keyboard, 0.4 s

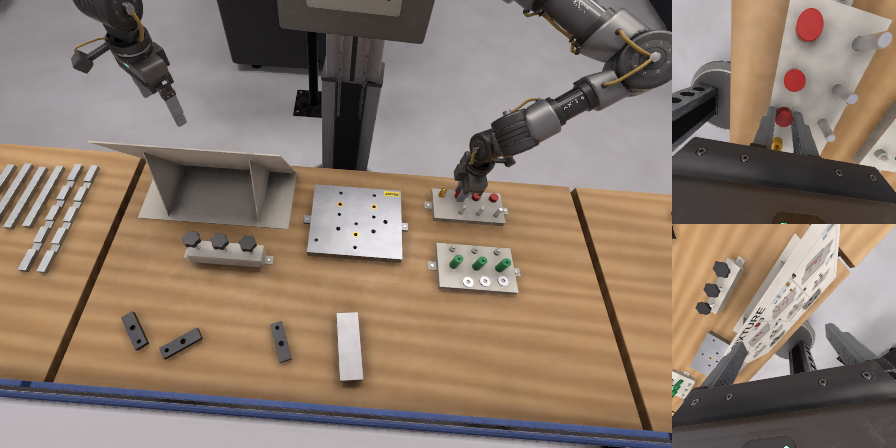R -344 524 563, 0 100 0, -74 0 67, 110. L 386 823 558, 0 100 0, -7 0 -100, 23. Base. Camera 857, 3 88 48, 100 -3 0

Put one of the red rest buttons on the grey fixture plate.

L> a31 r53 s6 x23
